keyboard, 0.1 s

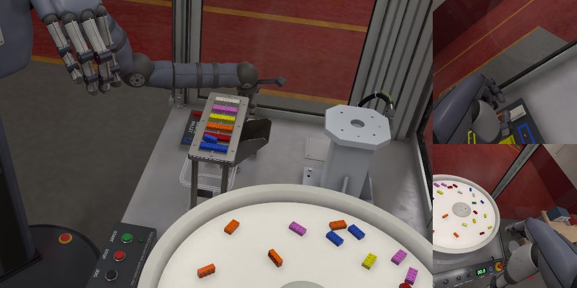R -153 339 588, 0 100 0, 68 0 -73, 96, tips 15 -12 123, 21 106 124, 4 106 125, -13 107 122, -28 104 102. L 175 938 1360, 9 100 0, -15 1 -99, 7, tips 18 -31 106, 18 -63 108, 6 -43 74, -9 -40 66, -21 -39 59. Base. Camera 1721, 4 62 78, 100 -6 0

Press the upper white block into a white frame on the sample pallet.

L> f3 j1
